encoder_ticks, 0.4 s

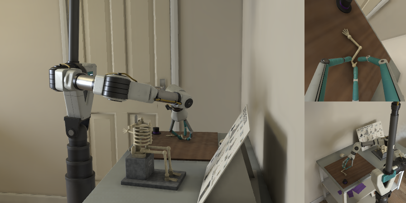R joints 93 30 -103 88 -72 48 -157, 570 95 26, 4 53 -84, 89 36 27, 27, tips 0 -19 199, 14 8 198, -20 14 199. Torso joints 293. Camera 897 -1583 485, -28 95 -16, 96 28 -3
3101,2393,878,3046,1226,2598,256,27,0,-19,199,14,8,198,-20,14,199,293

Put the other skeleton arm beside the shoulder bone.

3106,2394,880,3050,1226,2601,261,12,0,-15,199,14,8,198,-16,7,197,293
